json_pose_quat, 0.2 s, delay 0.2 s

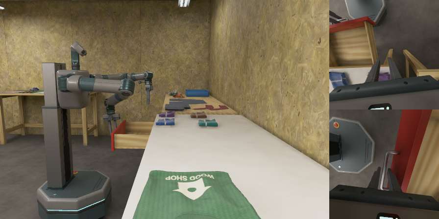R 345 -23 698, 10 -1 -100, 100 -1 10, 26. L 600 304 911, 0 -18 -98, 0 98 -18, 29. Base. Camera 778 -1892 1206, -1 99 -16, 100 1 0
{"right": {"position": [0.345, -0.023, 0.698], "rotation": [0.037, 0.709, 0.703, 0.033], "gripper": 0.026}, "left": {"position": [0.600, 0.304, 0.911], "rotation": [0.001, 0.000, 0.996, -0.088], "gripper": 0.029}, "base": [0.000, 0.000, 0.000]}

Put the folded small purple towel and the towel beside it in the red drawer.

{"right": {"position": [0.343, -0.023, 0.711]}}
